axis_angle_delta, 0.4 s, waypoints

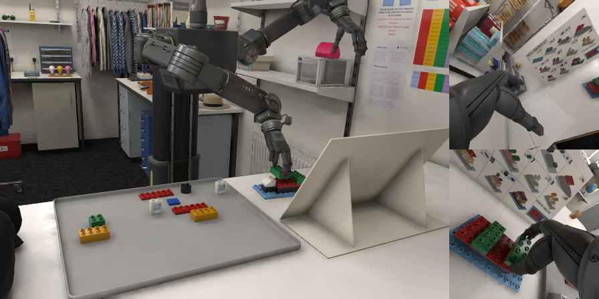R 537 3 74, 0 0 -100, 96 -30 0, 58, tips 13 6 105, 20 76 105, 5 76 105, -8 35 47, -18 35 43. L 499 299 424, 0 0 -100, -100 0 0, 81, tips 13 10 103, 18 -89 104, 3 -89 105, -11 -90 102, -24 -88 86. Base. Camera 1326 -808 471, -76 58 -29, 59 81 5

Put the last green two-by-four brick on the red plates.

right position: 0.0 -0.1 -1.6; rotation: -0.12 0.12 0.99 0.5; gripper: 4.3; thumb: 0.1 3.1 -0.6; index: -0.1 -1.7 -0.1; middle: 0.0 -1.6 -0.3; ring: -0.1 0.1 -0.1; little: 0.0 0.0 0.0
left position: 0.0 0.0 0.0
base: 0.0 0.0 0.0
